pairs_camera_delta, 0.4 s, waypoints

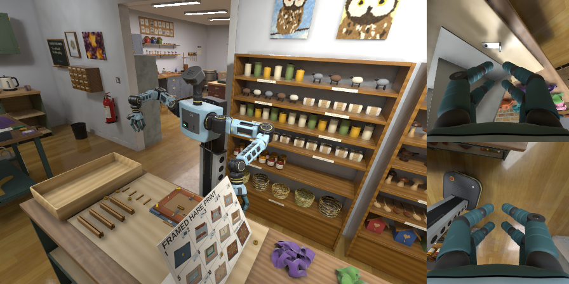R -567 -98 1515, -4 91 42, -91 -20 36, 12, tips 18 -14 131, 19 14 131, -19 14 131, -19 -14 131. L 121 334 964, 5 100 2, 98 -5 18, 14, tips 18 15 131, 19 -15 131, -19 -15 131, -19 15 131. Base. Camera 787, 4 -91 -42

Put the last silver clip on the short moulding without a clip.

R: position x=+0 y=+0 z=+0 grip=-1 index index_x=+0 index_y=+0 index_z=+0 middle middle_x=+0 middle_y=+0 middle_z=+0 ring ring_x=+0 ring_y=+0 ring_z=+0 | L: position x=+2 y=+40 z=+21 rotation rx=+0.0 ry=+0.4 rz=+0.1 thumb thumb_x=+0 thumb_y=+1 thumb_z=+0 index index_x=+0 index_y=+0 index_z=+0 middle middle_x=+0 middle_y=+0 middle_z=+0 ring ring_x=+0 ring_y=+0 ring_z=+0 | base forward=+0 left=+0 turn_left=+0.0
